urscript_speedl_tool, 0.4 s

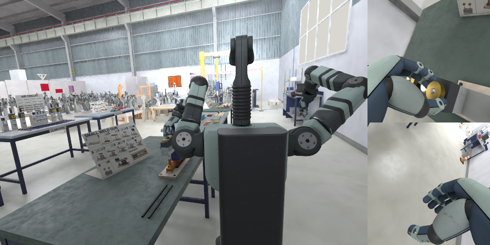R 668 203 1078, 1 100 1, 34 -1 94, 40, tips 12 13 104, 18 66 105, 4 66 105, -10 67 102. L -100 290 1107, 0 100 1, 77 0 64, 25, tips 13 -20 105, 20 -57 105, 5 -59 106, -8 -34 55. Base. Camera 518, -1 19 98, 100 6 0

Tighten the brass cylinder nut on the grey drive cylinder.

speedl(in_tool([0.000, 0.000, 0.000, 0.00, 0.00, 0.00]), a=5) # right
rq_move(126) # right
set_thumb([0.000, 0.000, 0.000]) # right
set_index([0.000, 0.000, 0.000]) # right
set_middle([0.000, 0.000, 0.000]) # right
set_ring([0.000, 0.000, 0.000]) # right
speedl(in_tool([0.000, -0.001, 0.003, 0.00, 0.00, 0.91]), a=5) # left
rq_move(226) # left
set_thumb([0.000, -0.011, -0.005]) # left
set_index([-0.002, 0.001, -0.002]) # left
set_middle([0.000, 0.014, -0.005]) # left
set_ring([0.000, 0.000, -0.008]) # left
set_base([0.000, 0.000, 0.000])
